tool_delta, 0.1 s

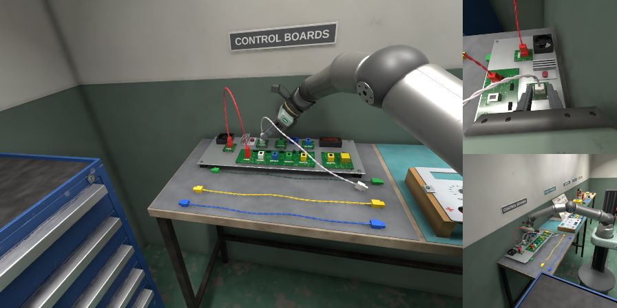R 86 376 783, -67 72 18, 25 0 97, 29. Base. Camera 438, -5 49 87, 100 10 0

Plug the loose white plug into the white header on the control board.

R500500499500500500500 B500500500
